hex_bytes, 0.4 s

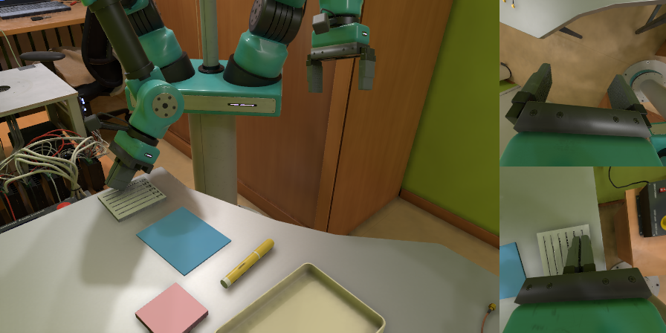R -271 474 641, -49 76 -43, -66 0 75, 1. L 171 280 691, 2 90 -44, -75 31 59, 94. Camera 504, 0 56 83, 100 -1 0

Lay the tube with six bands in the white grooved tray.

7FE8037FC800800800E6C800800800800800800000
